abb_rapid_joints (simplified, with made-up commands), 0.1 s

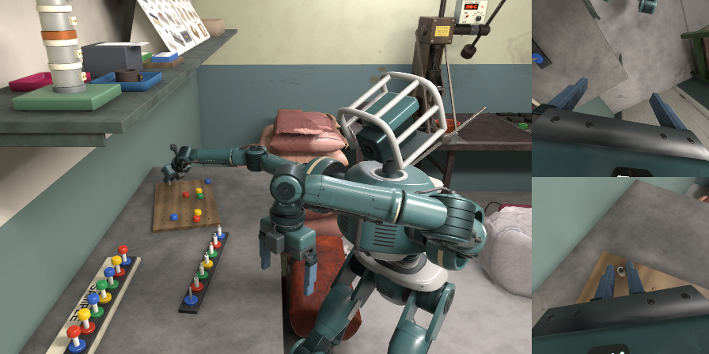R joints 93 98 -99 40 -115 49 42, 174 -949 42, 1 -71 -71, -100 -3 2, 21. L joints 124 12 -102 67 -57 99 -126, 492 43 232, 0 0 -100, 0 100 0, 110. Torso joints 239. Base. Camera 1004 509 752, -64 -66 -40, -72 70 0
T_ROB_R: MoveAbsJ [93.0,97.6,-98.9,40.0,-114.7,49.3,41.8], v10, fine, tool0;
T_ROB_R: g_MoveTo 20.9;
T_ROB_L: MoveAbsJ [124.2,11.7,-102.3,67.1,-57.4,98.9,-125.7], v10, fine, tool0;
T_ROB_L: g_MoveTo 110.0;
Set_torso [238.7];
Set_base [0.0,0.0,0.0];

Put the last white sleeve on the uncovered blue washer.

T_ROB_R: MoveAbsJ [93.0,97.7,-98.9,40.4,-114.9,49.4,42.1], v20, fine, tool0;
T_ROB_R: g_MoveTo 7.9;
Set_base [0.0,-0.1,0.0];
